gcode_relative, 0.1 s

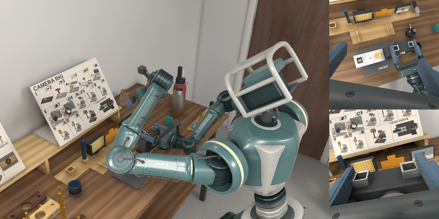R 534 67 180, 97 22 -4, 22 -97 -2, 93. L 446 193 425, 62 -16 -77, -25 -97 1, 110. Base. Camera -405 970 1120, 58 -62 -53, -70 -71 5

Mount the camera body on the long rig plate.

T1 G91 G1 X0.0 Y0.0 Z0.0 A0.0 B0.0 C0.0 S75.0
